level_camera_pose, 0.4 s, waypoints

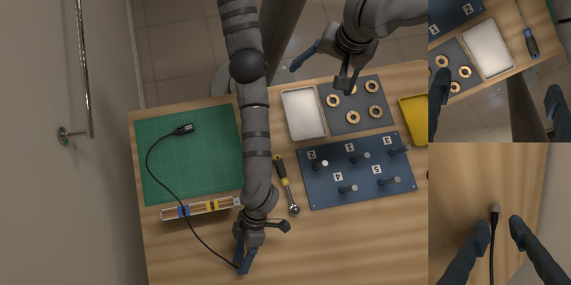R 73 915 -145, -15 65 -75, 20 -72 -66, 26. L 254 655 316, 0 100 0, -90 0 44, 124. Camera 953, 0 97 23, 100 0 0
R518729214485565425520428434026 L564664329500600500410500544124

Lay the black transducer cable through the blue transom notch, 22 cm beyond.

R519705218487574434519436425026
